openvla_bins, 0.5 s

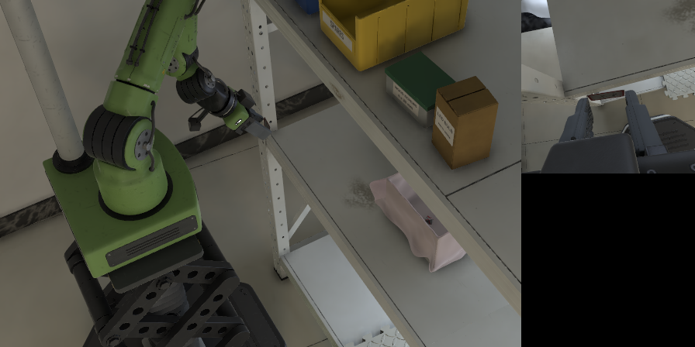R -2 -107 1922, 60 35 73, 37 68 -63, 38. Camera 1522, -8 -65 -76

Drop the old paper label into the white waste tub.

205 144 81 133 135 112 96
